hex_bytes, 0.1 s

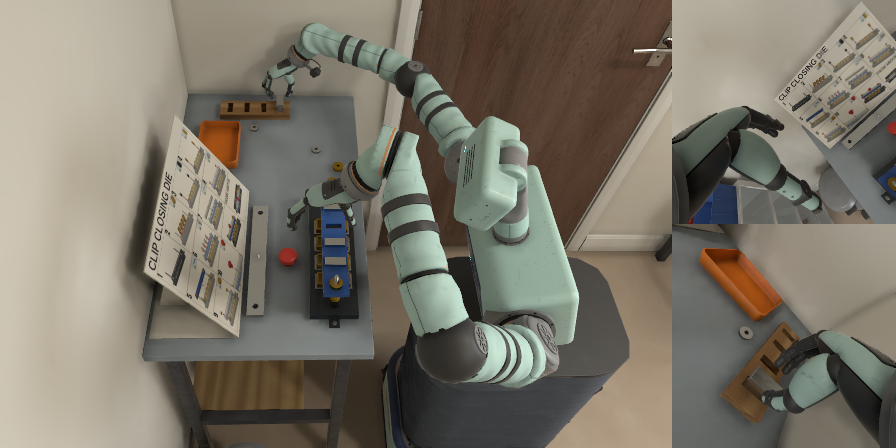R -102 1122 1337, 0 100 0, -100 0 -5, 32, tips 13 17 105, 20 62 106, 6 62 105. L 19 803 630, 0 100 0, 100 0 3, 81, tips 13 10 103, 18 -89 104, 3 -90 105. Base. Camera 1195, 4 79 61, 100 -5 0

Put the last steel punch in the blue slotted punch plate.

7FF7FF8528008008009A4800800800800800800800800800800800800800800800000800800800800800800800800800800800800
